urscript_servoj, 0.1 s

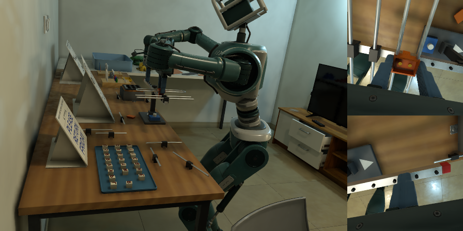R joints 118 50 -120 101 105 -80 23, 467 -268 176, 0 -1 -100, 36 -93 1, 0. L joints 96 22 -86 113 98 -94 113, 354 26 194, 0 0 -100, 36 -93 0, 39. Torso joints 352. Base. Camera 215 1417 509, 5 -95 -30, -99 -8 11
servoj([2.0516, 0.8793, -2.0964, 1.7546, 1.8364, -1.3927, 0.4041]) # right
rq_move(255) # right
servoj([1.6743, 0.3805, -1.4926, 1.9755, 1.7033, -1.6396, 1.9707]) # left
rq_move(165) # left
set_torso([0.352])
set_base([0.000, 0.000, 0.0000])

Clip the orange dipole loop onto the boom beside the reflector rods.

servoj([2.0497, 0.8781, -2.0975, 1.7535, 1.8334, -1.3900, 0.4052]) # right
rq_move(254) # right
servoj([1.6723, 0.3799, -1.4946, 1.9732, 1.7000, -1.6381, 1.9687]) # left
rq_move(130) # left
set_base([0.000, 0.000, 0.0002])
